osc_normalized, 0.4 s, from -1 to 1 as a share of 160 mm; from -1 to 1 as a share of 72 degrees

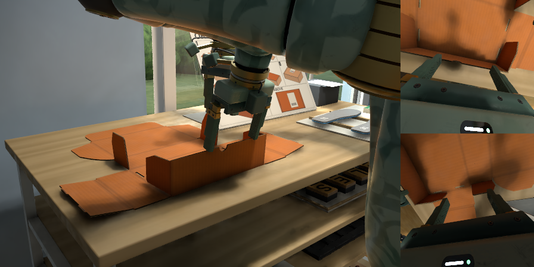R 576 -49 103, -1 8 -100, 100 -8 -2, 84. L 432 62 84, 26 -1 -96, -7 -100 0, 109. Base. Camera -51 585 322, 71 -64 -31, -67 -74 0

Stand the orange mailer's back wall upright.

[0.212, -0.012, -0.379, -0.048, 0.006, 0.001, -0.54, 0.001, 0.002, -0.002, 0.000, 0.000, 0.000, -1.00, 0.000, 0.000, 0.000]
